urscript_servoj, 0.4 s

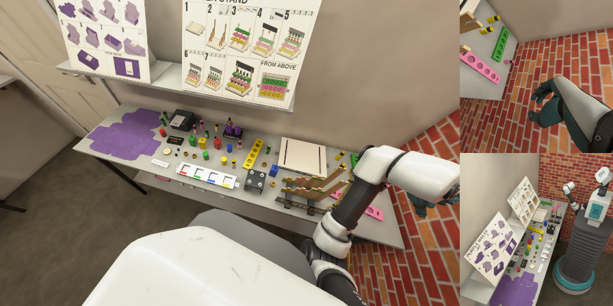R joints 20 1 124 -45 -106 -22, 376 -373 303, -23 -60 -77, 94 -34 -1, 22, tips 15 28 125, 24 65 125, 6 65 125, -10 40 66, -21 39 60. Torso joints 439. Base. Head 26 55. Camera 58 28 711, 51 25 -82, 44 -90 0
servoj([0.3426, 0.0170, 2.1726, -0.7809, -1.8499, -0.3873])
rq_move(196)
set_thumb([0.015, 0.028, 0.125])
set_index([0.024, 0.065, 0.125])
set_middle([0.006, 0.065, 0.125])
set_ring([-0.010, 0.040, 0.066])
set_little([-0.021, 0.039, 0.060])
set_torso([0.439])
set_base([0.000, 0.000, 0.0000])
set_head([0.4532, 0.9611])

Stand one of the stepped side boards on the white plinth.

servoj([0.3396, 0.0222, 2.1728, -0.7752, -1.8499, -0.3826])
rq_move(197)
set_index([0.024, 0.066, 0.125])
set_middle([0.006, 0.064, 0.125])
set_base([-0.018, 0.039, 0.2363])
